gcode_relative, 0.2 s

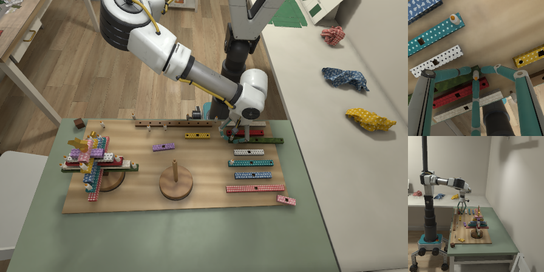R 416 -67 40, 0 0 -100, -83 -56 0, 24, tips 0 -18 200, 16 9 199, -16 9 200. Base. Camera 823 -270 740, -51 11 -85, 6 99 9

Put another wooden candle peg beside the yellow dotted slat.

G91 G1 X0.3 Y-0.1 Z3.9 A0.0 B0.0 C0.0 S25.0
